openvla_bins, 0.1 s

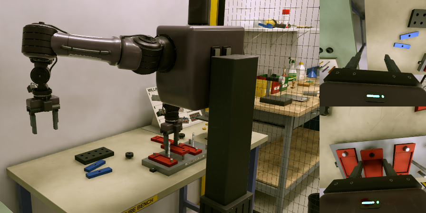R 55 191 1576, -2 97 25, 68 -17 71, 59. L -439 84 1247, -1 97 25, 74 -16 65, 72. Base. Camera 1500, 1 -97 -25

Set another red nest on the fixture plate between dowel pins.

128 130 128 128 128 128 113 128 128 128 128 128 128 166 128 128 128
